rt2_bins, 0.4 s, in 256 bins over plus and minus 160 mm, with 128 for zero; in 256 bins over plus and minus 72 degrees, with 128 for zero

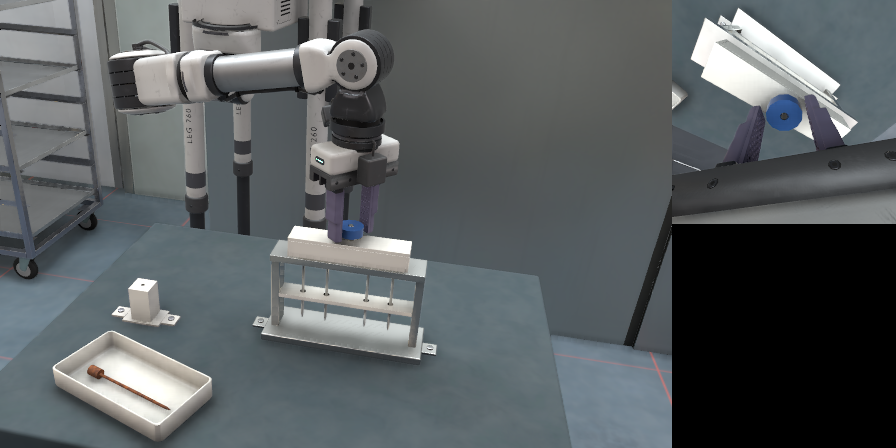R 660 383 184, 0 1 -100, -80 60 0, 43. Base. Camera 1385 561 562, -86 -24 -45, -29 96 5

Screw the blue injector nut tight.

0 128 128 128 128 128 129 192 128 128 128
